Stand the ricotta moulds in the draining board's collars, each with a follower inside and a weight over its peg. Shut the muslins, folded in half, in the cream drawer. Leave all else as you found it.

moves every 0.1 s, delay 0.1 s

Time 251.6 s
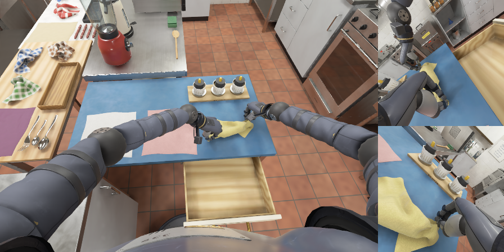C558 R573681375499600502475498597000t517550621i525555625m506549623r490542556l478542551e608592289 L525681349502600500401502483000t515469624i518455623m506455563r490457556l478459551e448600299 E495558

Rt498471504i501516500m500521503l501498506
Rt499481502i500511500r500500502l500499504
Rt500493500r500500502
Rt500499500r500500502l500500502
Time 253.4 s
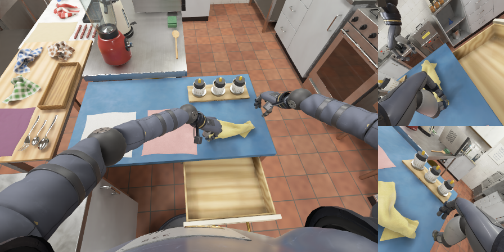C558 R583663375500600502472498596034t515522624i524572625m506571625r490541566l479539560e618580285 L525681349502600500401502483000t515469624i518455623m506455563r490457556l478459551e448600299 E495558

R516492496499497500500
R513494496
R511495497500498500500
R509496498
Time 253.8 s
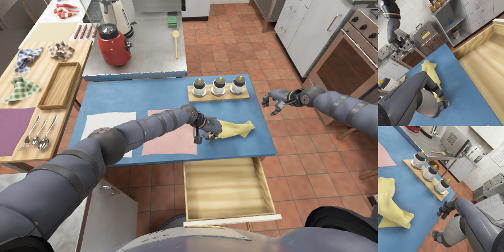C558 R590659373500600501468499595034t515522624i524572625m506571625r490541566l479539560e621577282 L525681349502600500401502483000t515469624i518455623m506455563r490457556l478459551e448600299 E495558

hold
hold
hold
hold
hold
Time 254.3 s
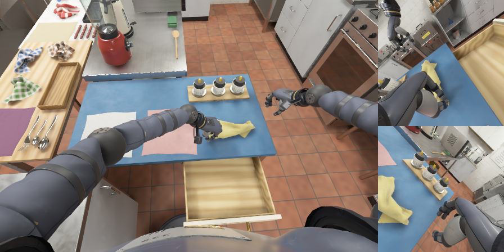C558 R592658373500600502467498594034t515522624i524572625m506571625r490541566l479539560e622576281 L525681349502600500401502483000t515469624i518455623m506455563r490457556l478459551e448600299 E495558

Rt500496501i499505501m500497498
Rt500486502i497516502m499484487
Rt500475501i494525501m499474470
Rt500472498i493524498m500478461
Rt500480496i494517496m501489469
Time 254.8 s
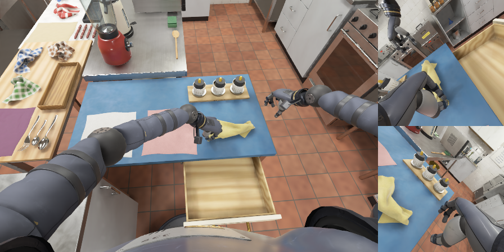C558 R592658373500600502467498594054t515502626i520594627m505548601r490541566l479539560e622576281 L525681349502600500401502483000t515469624i518455623m506455563r490457556l478459551e448600299 E495558

Rt500490497i498508497
Ri499505498m501500492
Rt500499500m500501495
hold
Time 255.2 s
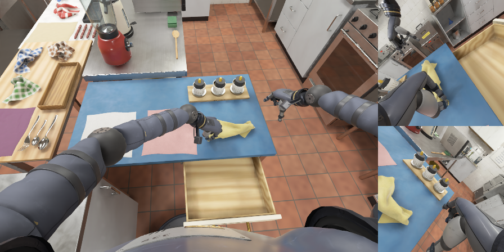C558 R592658373500600502467498594070t515488623i516602625m506543578r490541566l479539560e622576281 L525681349502600500401502483000t515469624i518455623m506455563r490457556l478459551e448600299 E495558

hold
hold
L501494500500499500500
L502487501500498500500
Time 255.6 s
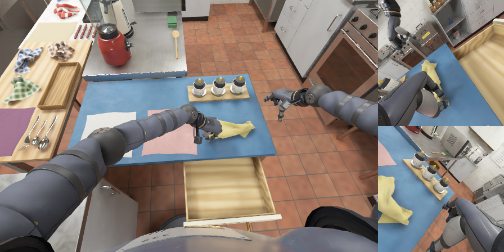C558 R592658373500600502467498594070t515488623i516602625m506544574r490541566l479539560e622576281 L525681349502600500401502483000t515469624i518455623m506455563r490457556l478459551e448600299 E495558

L502479502500497500500
L503474502500495500500e486485511
L503469502500494500500e485481513
L504466503500493500500e487480513
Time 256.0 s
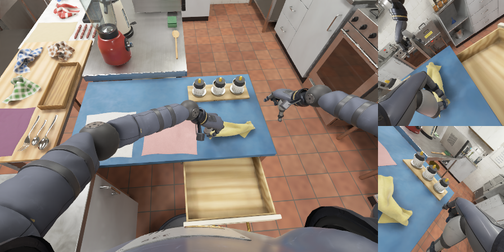C558 R592658373500600502467498594070t515488623i516602625m506544574r490541566l479539560e622576281 L526673350501600500402502479000t515469624i518455623m506455563r490457556l478459551e443596303 E495558

L505465504500493500500e489480511
L506464504500493500500
L506465505499492500500
L507465506499492500500
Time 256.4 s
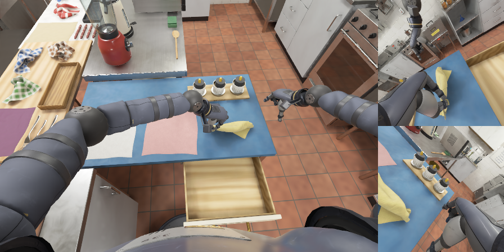C558 R592658373500600502467498594070t515488623i515602625m506544574r490541566l479539560e622576281 L528659351501600501405502469000t515469624i518455623m506455563r490457556l478459551e438587308 E495558

L507465506500492500500
L507465506500492500500
L506465506500492500500
L506465505500492500500e501480508
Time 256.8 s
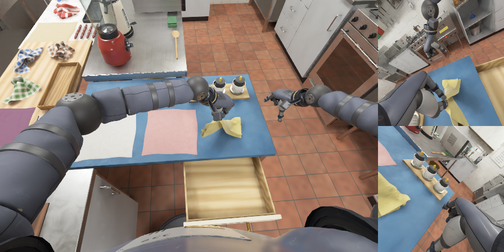C558 R592658373500600502467498594070t515488623i515602625m506544574r490541566l479539560e622576281 L532642354501600500410501456000t515469624i518455623m506455563r490457556l478459551e438578312 E495558

Re501497501 L504464504500493500500e500478507
L503463503500493500500e499480506
L501462502500494500500e497480505
L500462501500495500500e498480505
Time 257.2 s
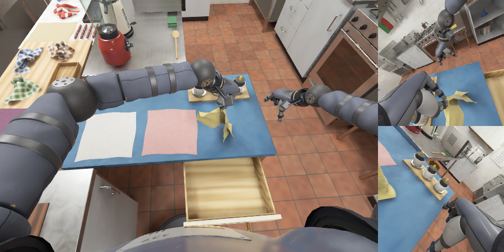C558 R592658373500600502467498594070t515488623i515602625m506544574r490541566l479539560e622575282 L533629356501600501415502448000t515469624i518455623m506455563r490457556l478459551e437572314 E495558

R500500499 L500462500500495500500e499479505
L500463499500495500500
L500465500500496500500
L500469500499497500500
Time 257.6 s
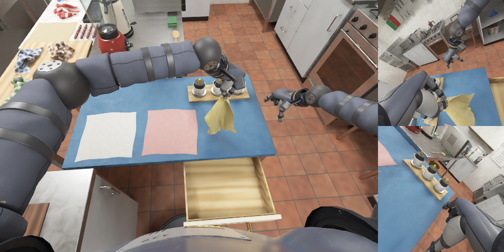C558 R592659373500600502467498594070t515488623i515602625m506544574r490541566l479539560e622575281 L533613356501600501419502441000t514468624i518455623m506455563r490457556l478459551e437563316 E495558

L500472500499497500500
L499475499
L499478500500499500500
L499482500500498500500
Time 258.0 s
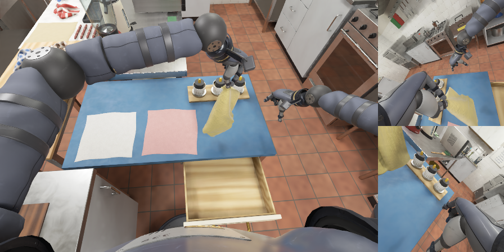C558 R592659373500600502467498594070t515488623i515602625m506544574r490541566l479539560e622575281 L533600356501600500421501438000t514468624i518455623m506455563r490457556l478459551e437557317 E495558

L500486500
L500489500
L500494500
hold
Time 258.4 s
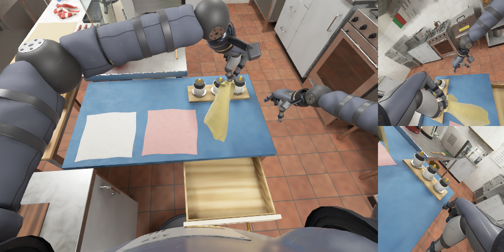C558 R592658373500600502467498594070t515488623i515602625m506544574r490541566l479539560e622575282 L533594356502600500423501437000t514468624i518455623m506455563r490457556l478459551e437554317 E495558

hold
hold
hold
hold
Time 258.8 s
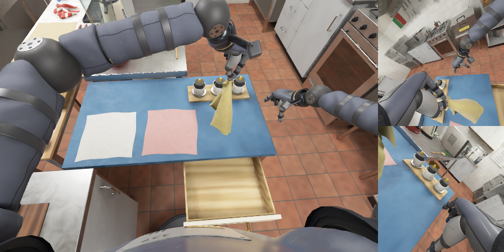C558 R592659373500600502467498594070t515488623i515602625m506544574r490541566l479539560e622575281 L533593356501600500422501437000t514468624i518455623m506455563r490457556l478459551e437553317 E495558

hold
hold
hold
hold
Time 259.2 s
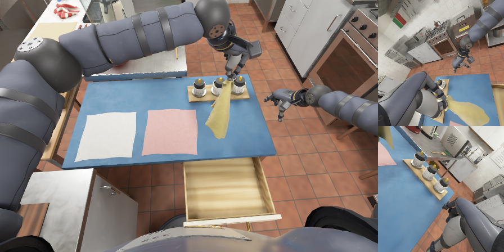C558 R592659373500600502467498594070t515488623i515602625m506544574r490541566l479539560e622575281 L533593356501600500422501437000t514468624i518455623m506455563r490457556l478459551e437554317 E495558

hold
hold
hold
hold
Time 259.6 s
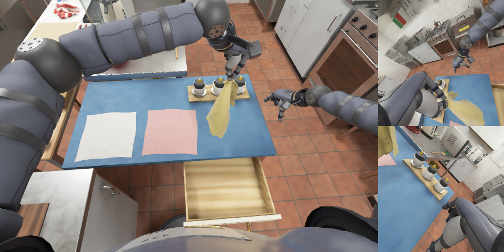C558 R592658373500600502467498594070t515488623i515602625m506544574r490541566l479539560e622575281 L533593356501600500422501437000t514468624i518455623m506455563r490457556l478459551e437554317 E495558

hold
hold
hold
hold
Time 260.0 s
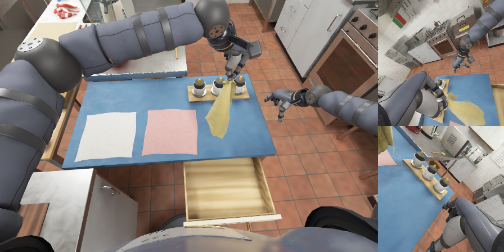C558 R592658373500600502467498594070t515488623i515602625m506544574r490541566l479539560e622575281 L533593356501600500422501437000t514468624i518455623m506455563r490457556l478459551e437554317 E495558

hold
hold
hold
hold
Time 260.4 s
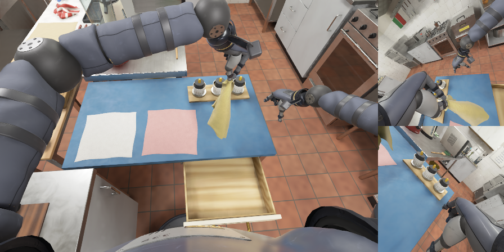C558 R592658373500600502467498594070t515488623i515602625m506544574r490541566l479539560e622575281 L533593356501600500422501437000t514468624i518455623m506455563r490457556l478459551e437554317 E495558

hold
hold
hold
hold
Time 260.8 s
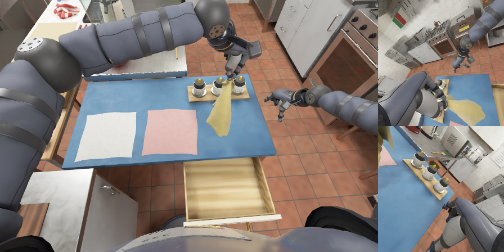C558 R592658373500600502467498594070t515488623i515602625m506544574r490541566l479539560e622575281 L533593356501600500422501437000t514468624i518455623m506455563r490457556l478459551e437554317 E495558

hold
hold
hold
hold
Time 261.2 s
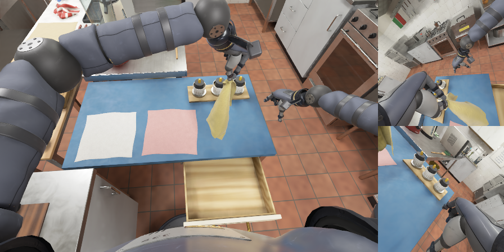C558 R592658373500600502467498594070t515488623i515602625m506544574r490541566l479539560e622575281 L533593356501600500422501437000t514468624i518455623m506455563r490457556l478459551e437554317 E495558

hold
hold
hold
hold
